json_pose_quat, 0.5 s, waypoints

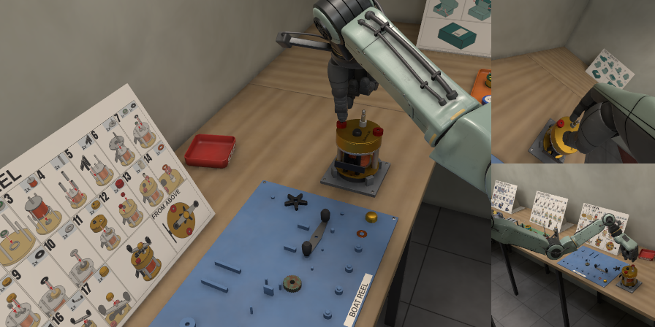R 816 -35 165, 2 -1 -100, 60 -80 2, 12, tips 20 34 149, 21 78 150, 8 53 90, -14 48 80. Base. Camera 185 474 635, 73 -33 -60, -47 -88 -8
{"arm": {"position": [0.816, -0.035, 0.165], "rotation": [0.007, 0.949, 0.315, 0.007], "gripper": 0.012, "thumb": [0.020, 0.034, 0.149], "index": [0.021, 0.078, 0.150], "middle": [0.008, 0.053, 0.090], "ring": [-0.014, 0.048, 0.080]}, "base": [0.000, 0.000, 0.000]}

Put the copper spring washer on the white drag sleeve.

{"arm": {"position": [0.814, -0.035, 0.167], "rotation": [0.007, 0.949, 0.314, 0.004], "gripper": 0.021, "thumb": [0.020, 0.026, 0.151], "index": [0.020, 0.089, 0.152], "middle": [0.008, 0.053, 0.089], "ring": [-0.014, 0.048, 0.079]}}
